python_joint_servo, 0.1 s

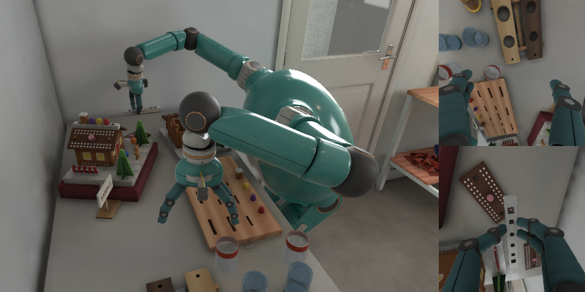R joints 131 73 -97 94 100 -89 120, 559 -281 103, 5 -17 -98, 28 -94 18, 13, tips 0 -16 145, 12 15 146, -12 14 147. L joints 142 118 -93 104 -73 109 13, 377 492 194, 1 0 -100, 100 -7 1, 126, tips 0 75 145, 12 -74 147, -12 -74 147. Torso joints 378. Base. Camera 424 981 652, -15 -85 -51, -99 16 3
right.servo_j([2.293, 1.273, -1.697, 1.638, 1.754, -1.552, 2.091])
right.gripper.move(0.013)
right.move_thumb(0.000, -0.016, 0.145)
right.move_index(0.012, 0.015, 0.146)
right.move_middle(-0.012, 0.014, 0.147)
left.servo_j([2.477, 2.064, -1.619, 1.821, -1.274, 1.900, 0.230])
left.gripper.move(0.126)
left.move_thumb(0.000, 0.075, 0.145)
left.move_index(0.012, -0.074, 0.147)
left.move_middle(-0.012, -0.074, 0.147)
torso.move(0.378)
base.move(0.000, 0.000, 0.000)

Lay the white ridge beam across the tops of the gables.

right.servo_j([2.357, 1.306, -1.692, 1.801, 1.803, -1.574, 2.217])
right.gripper.move(0.000)
right.move_thumb(0.000, -0.004, 0.141)
right.move_index(0.012, 0.006, 0.143)
right.move_middle(-0.012, 0.006, 0.143)
